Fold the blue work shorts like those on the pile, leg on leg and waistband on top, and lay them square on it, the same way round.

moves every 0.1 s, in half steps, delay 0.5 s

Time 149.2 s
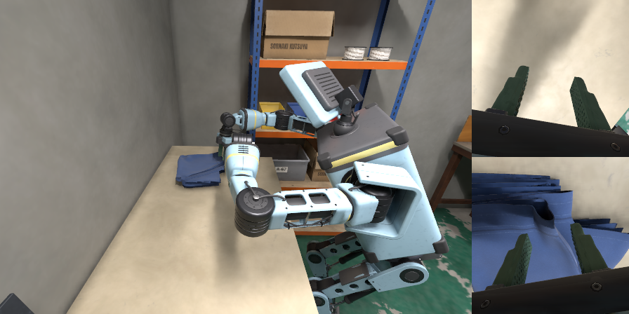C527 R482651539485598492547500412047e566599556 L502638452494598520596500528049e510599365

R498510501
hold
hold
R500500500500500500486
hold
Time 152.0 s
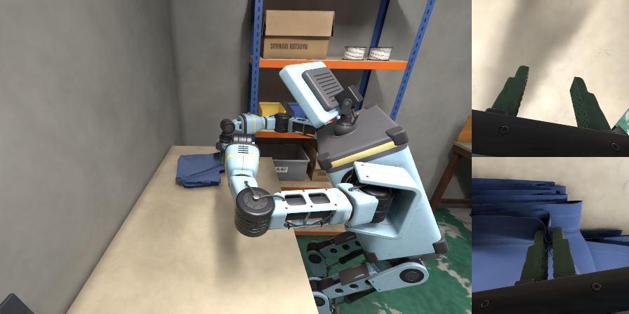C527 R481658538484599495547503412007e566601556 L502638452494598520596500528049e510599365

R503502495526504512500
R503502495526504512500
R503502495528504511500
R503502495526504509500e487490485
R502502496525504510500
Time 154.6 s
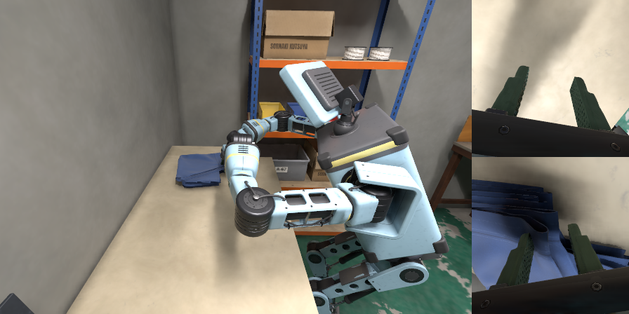C527 R485661531473593526538535414044e565599556 L502638452494598520596500528049e510598365

R503506497485500492500
R502508499490500495500
hold
hold
hold
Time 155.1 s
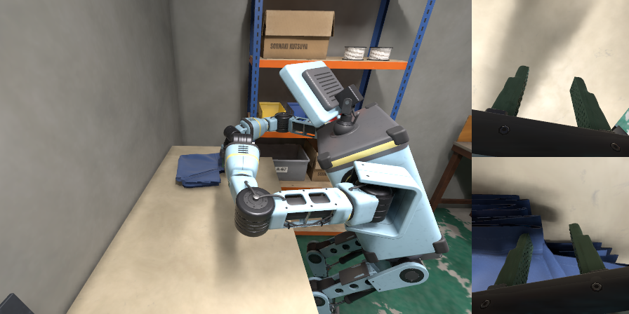C527 R487662528484599501541507409044e566602556 L502638452494598520596500528049e510598365

R500496500
R500486500497500500500
R500476500
R500466500497500503500
R499460498497500505500
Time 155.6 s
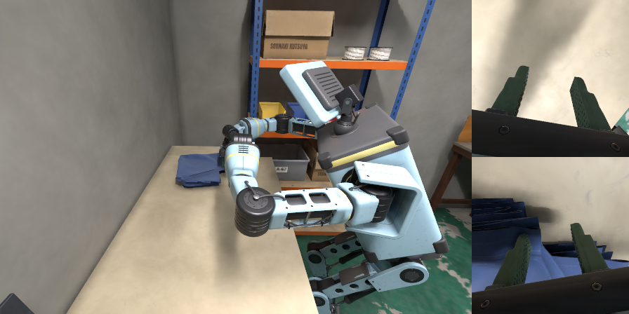C527 R487662528487599495541501409047e566603556 L502638452494598520596500528049e510598365

R500460500497500505500
R500458500497500505500e508478509
R500458500497500505500
R500462500500500506500
R500464500498500504500 L500498500
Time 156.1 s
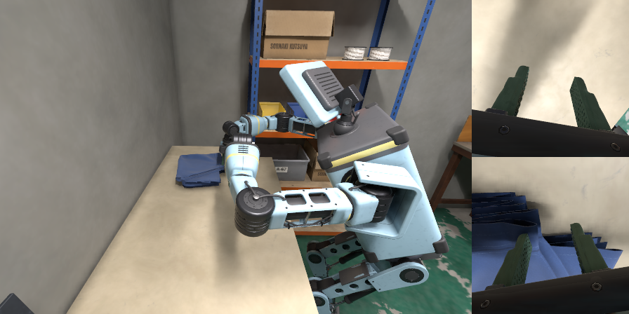C527 R487655527485599493541499409047e567601558 L502638452494598520596500528049e510598365

R500470500498500504500
R500476500498500504500
R500486500
hold
hold
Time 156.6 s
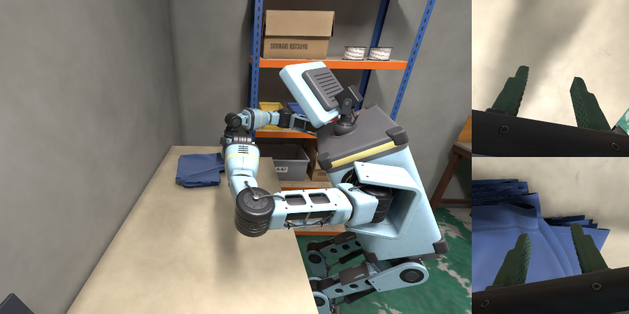C527 R487644527480598490541499409047e569596560 L502638452494598520596500528049e510599365

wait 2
L489500509502494499495
L477500520505488496491
L472502526505484496500
L469502529506482495494
L466502532506480495500
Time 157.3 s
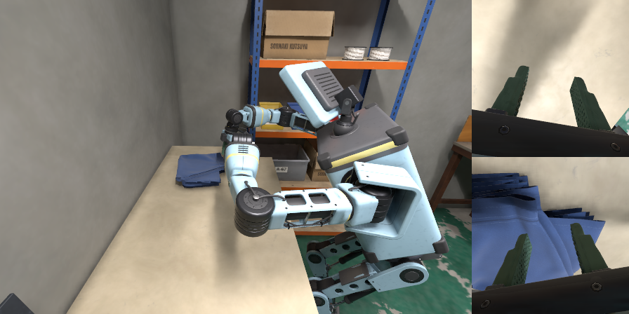C527 R487641527478597490541500409047e570595560 L502638452494598520596500528049e510599365

L465502533506478495496
L463504537508476493500
L462504538509476495494
L459506538509474495500
L459506541509472492495
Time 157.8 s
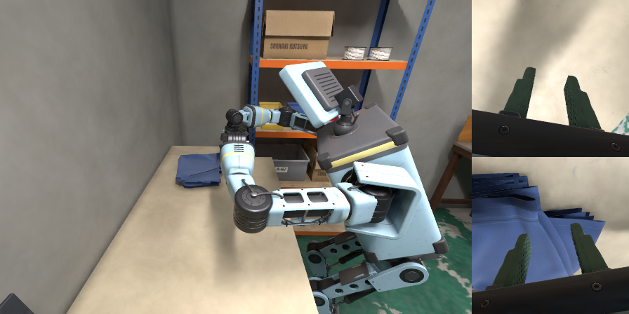C527 R487641527478597490541500409047e570595560 L495638459495597524591494542034e510600371

L459508541509470492500
L459508541509470492495
L459508541510470494500
L459510541512468492495
L461512541511468491500
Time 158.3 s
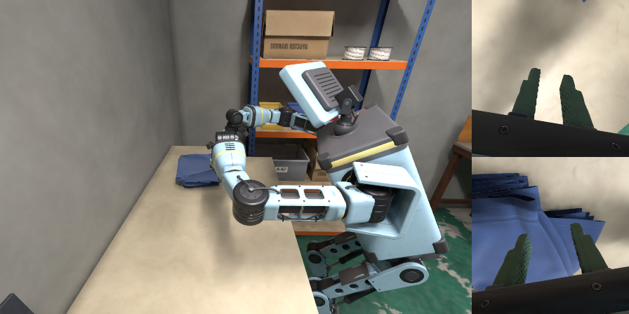C527 R487641527478597490541500409047e570595560 L485639468495596529579486560019e509601381

L463510540510468494500
L464510538510470497500
L465512536510472502497
L466514534511472504500
L468516533511472504500
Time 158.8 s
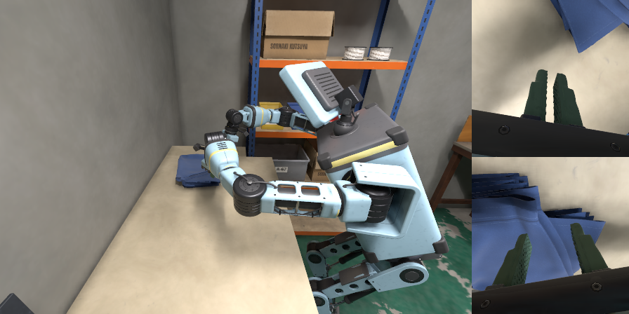C527 R487641527478597490541500409047e570595560 L473642479493593536557474578009e510603392

L469518532508474503500
L471520530508476503500
L472520526508476503500
L476520524508476503500
L480518523508478503500
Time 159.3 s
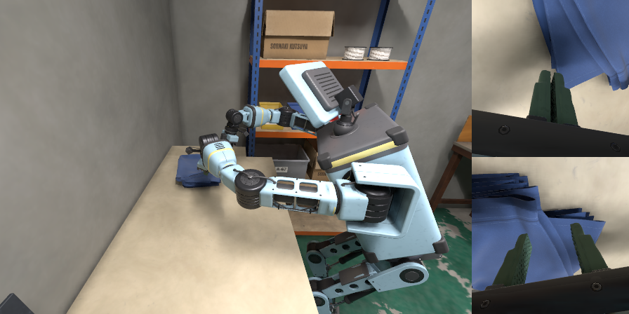C527 R487641527478597490541500409047e570595560 L463646490482589542531464588003e512605401

L480516520507480502500
L483516517505482503500
L485516516505484503500
L488516513505486503500
L491512511504488502500
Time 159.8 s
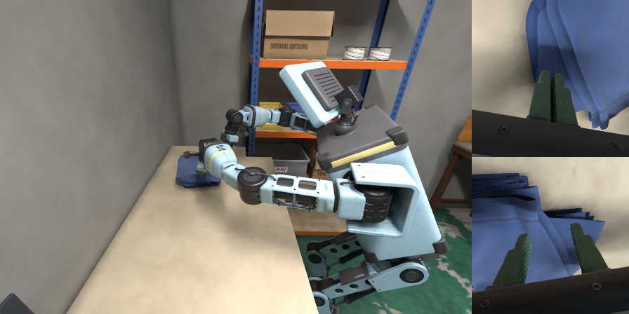C527 R487641527478597490541500409047e570595560 L456651497472585544514458590003e515608409

L492506507503492500500
L497502503
hold
hold
hold
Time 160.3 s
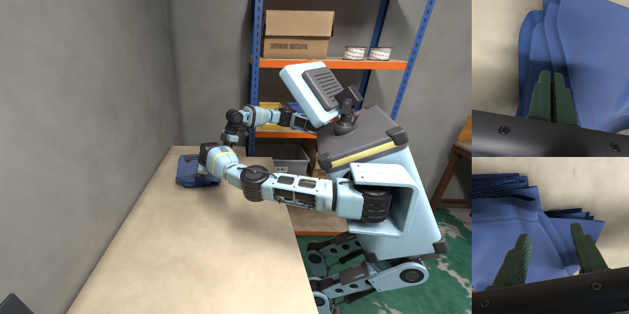C527 R487641527478597490541500409047e570595560 L452655502463582543501454589003e517610415

L498504501
L497508503
L495510504498498501500
L497512503
L498512501
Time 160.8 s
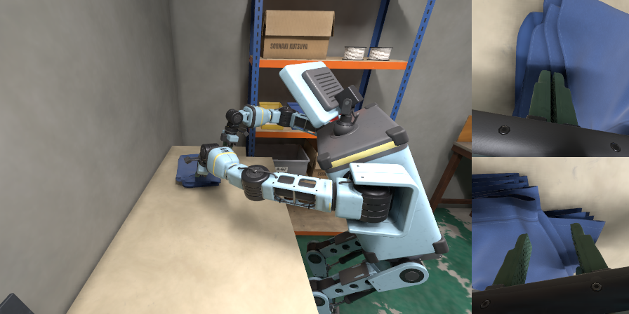C527 R487641527478597490541500409047e570595560 L452655502462582543499453588003e517610416

L499512498
L500510500
L500510500
L500510500
L500508500
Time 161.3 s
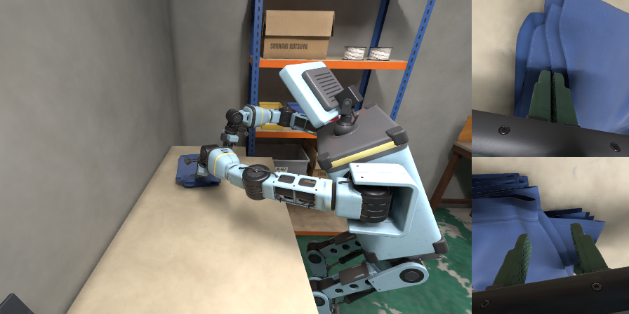C527 R487641527478597490541500409047e570595560 L451658503461582542498454589003e519611418

L500506500
L500506500
L500508500
L500500500
hold
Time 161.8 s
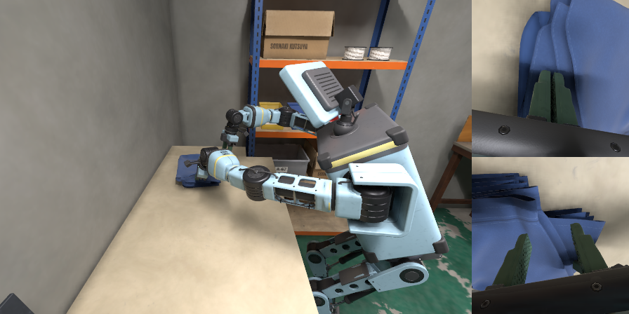C527 R487641527478597490541500409047e570595560 L451661503461582542498454589002e519612418

hold
hold
hold
hold
L498502501502500499500
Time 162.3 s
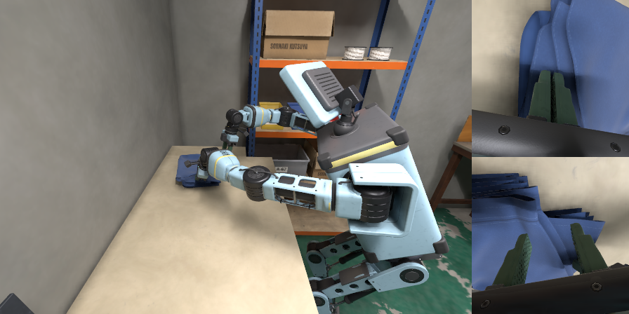C527 R487641527478597490541500409047e570595560 L451661503461582542498454589002e519612418

L497504500502502499500
L496504498
L493504498
L490504498
L489504496
L489504494
L489504494
hold
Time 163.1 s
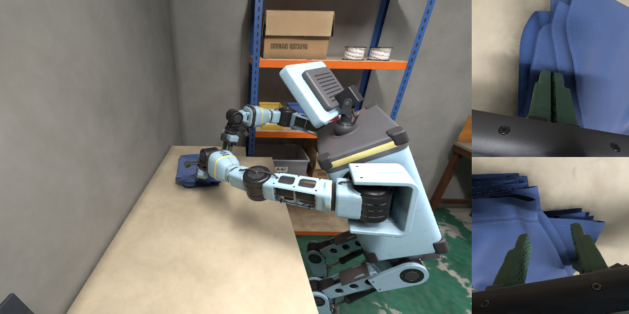C527 R487641527478597490541500409047e570595560 L450661503462582543499453588002e519612419

hold
hold
hold
L495504497498498501500
L492504497498496504500
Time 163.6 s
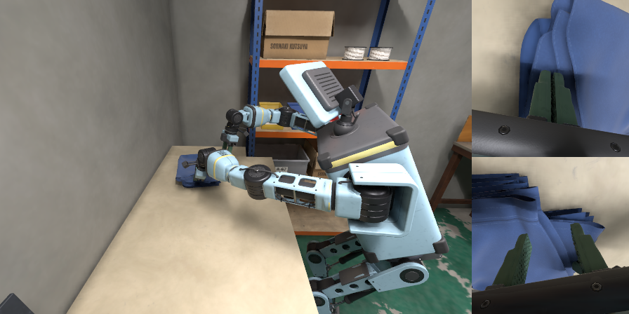C527 R487641527478597490541500409047e570595560 L448661502462582543499453588002e520612421

L489504496500496506500
L488504495500496506500
L488504495
L488504495498498504500
L488504495500496506500
L488504495
L492504497500498503500
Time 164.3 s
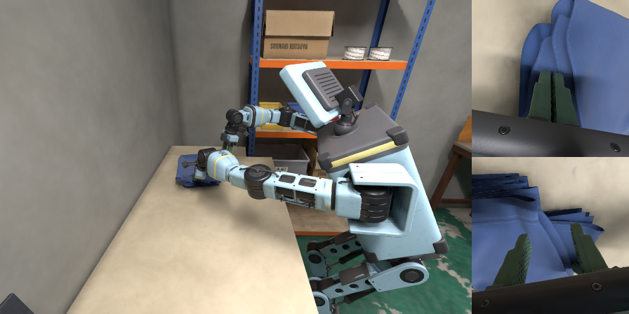C527 R487641527478597490541500409047e570595560 L447661502459581542498453588002e520612420

hold
hold
hold
L497498497
L497492497
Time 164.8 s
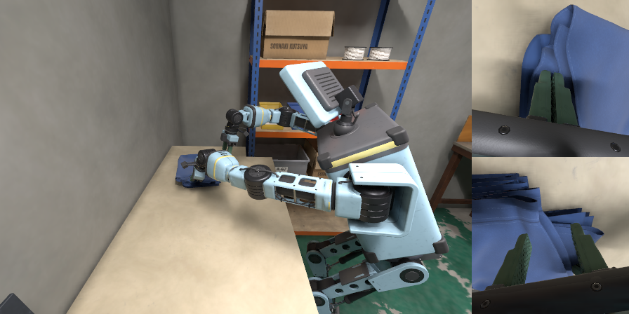C527 R487641527478597490541500409047e570595560 L445661501456579541498453588002e520612421

L499488498
L504484499500500500506
L506486498500502500500
L509492495503502497506
L519494489507502496500
